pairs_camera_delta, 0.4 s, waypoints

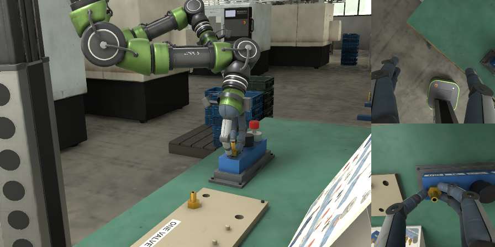R 118 63 953, 3 97 25, 48 -24 85, 18, tips 0 -18 145, 12 17 146, -12 17 147. L 127 -184 1343, 40 86 31, 9 30 -95, 126, tips 0 75 145, 12 -74 147, -12 -74 147. Base. Camera 397, -3 -96 -26

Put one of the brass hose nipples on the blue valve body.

R: position x=+1 y=+2 z=+0 rotation rx=-0.4 ry=-12.2 rz=-3.2 grip=-1 thumb thumb_x=+0 thumb_y=-1 thumb_z=+0 index index_x=+0 index_y=+1 index_z=+0 middle middle_x=+0 middle_y=+1 middle_z=+0 | L: position x=+0 y=+0 z=+0 rotation rx=+0.0 ry=+0.3 rz=+0.1 | base forward=+0 left=+0 turn_left=+0.0
